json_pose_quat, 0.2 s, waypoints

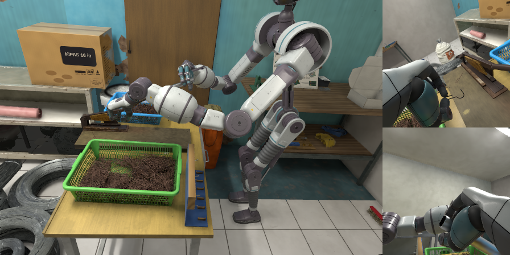R 550 124 342, -14 87 -46, 42 48 77, 25, tips 21 35 153, 30 80 154, 6 81 154. L 887 265 184, 2 -14 -99, -99 10 -4, 0, tips 24 -46 133, 28 -70 135, 9 -55 82. Base. Camera 634 1310 816, -8 -85 -53, -100 5 8
{"right": {"position": [0.550, 0.124, 0.342], "rotation": [0.173, -0.151, -0.842, -0.488], "gripper": 0.025, "thumb": [0.021, 0.035, 0.153], "index": [0.030, 0.080, 0.154], "middle": [0.006, 0.081, 0.154]}, "left": {"position": [0.887, 0.265, 0.184], "rotation": [0.039, 0.669, -0.740, 0.059], "gripper": 0.000, "thumb": [0.024, -0.046, 0.133], "index": [0.028, -0.070, 0.135], "middle": [0.009, -0.055, 0.082]}, "base": [0.000, 0.000, 0.000]}

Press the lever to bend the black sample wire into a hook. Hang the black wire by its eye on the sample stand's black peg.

{"right": {"rotation": [0.173, -0.150, -0.845, -0.484], "gripper": 0.010, "thumb": [0.020, 0.040, 0.152]}, "left": {"position": [0.846, 0.291, 0.215], "rotation": [0.041, 0.641, -0.764, 0.058], "thumb": [0.024, -0.048, 0.132], "index": [0.028, -0.067, 0.134], "middle": [0.009, -0.054, 0.082]}}
